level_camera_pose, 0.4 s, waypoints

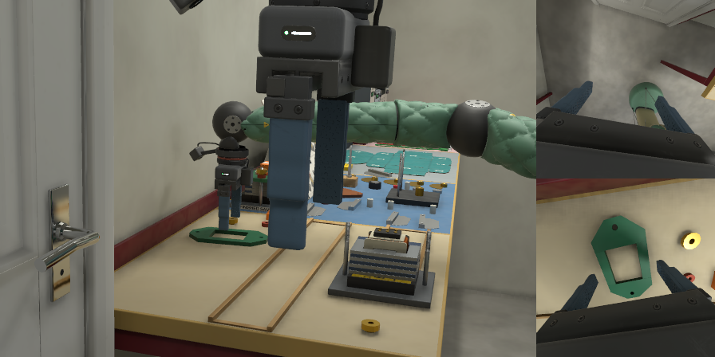R -67 376 1443, 0 100 0, 17 0 99, 103. L 31 101 431, 0 100 0, 27 0 96, 110. Base. Camera 422, 1 19 98, 100 -4 0
R483594611500600500517500599103 L508525358500600500527500596110 B500500500

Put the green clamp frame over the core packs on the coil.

R483602610500600500517500599103
